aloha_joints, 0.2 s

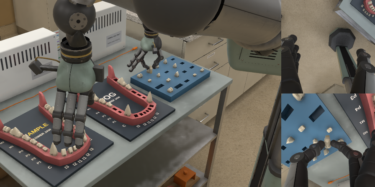R joints 51 76 -84 92 -61 -11 80, 383 -507 105, -4 -2 -100, 91 40 -4, 11, tips 0 -16 144, 23 93 137, 0 12 146, -23 92 138. L joints 133 60 -129 126 -78 17 -119, 425 317 403, 0 0 -100, 0 -100 0, 126, tips 0 76 145, 23 -74 147, 0 -74 147, -23 -74 147. Torso joints 902. Base. Camera 203 929 882, 13 -83 -54, -98 -18 5
[2.324, 1.039, -2.243, 2.193, -1.365, 0.289, -2.082, 1.00, 0.000, 0.076, 0.145, 0.023, -0.074, 0.147, 0.000, -0.074, 0.147, -0.023, -0.074, 0.147, 0.895, 1.323, -1.470, 1.612, -1.056, -0.185, 1.392, 0.09, 0.000, -0.016, 0.144, 0.023, 0.093, 0.137, 0.000, 0.012, 0.146, -0.023, 0.092, 0.138, 0.902, 0.000, 0.000, 0.000]

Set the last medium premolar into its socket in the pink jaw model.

[2.324, 1.040, -2.243, 2.193, -1.365, 0.289, -2.082, 1.00, 0.000, 0.076, 0.145, 0.023, -0.074, 0.147, 0.000, -0.074, 0.147, -0.023, -0.074, 0.147, 0.914, 1.258, -1.465, 1.657, -1.104, -0.245, 1.335, 0.00, 0.000, -0.015, 0.144, 0.023, 0.093, 0.137, 0.000, 0.010, 0.144, -0.023, 0.097, 0.133, 0.902, 0.000, 0.000, 0.000]
